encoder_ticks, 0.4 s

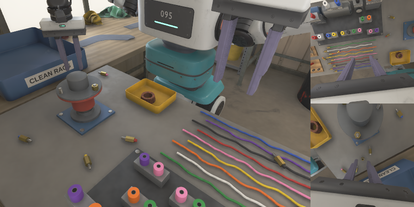R joints 125 50 -113 114 -68 86 6, 400 -221 960, 0 0 -100, 79 -61 0, 36. L joints 142 60 -108 98 120 -114 40, 379 339 1119, 0 0 -100, 0 -100 0, 56. Torso joints 291. Base. Camera 740 432 1326, -62 -49 -62, -63 77 2
3470,2621,767,3345,1274,3029,2120,36,3662,2731,822,3158,3409,753,2504,56,291,0,0,2048

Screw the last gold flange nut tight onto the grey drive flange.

3384,2652,732,3390,1170,2959,2033,36,3663,2731,822,3159,3409,753,2504,56,291,0,0,2048
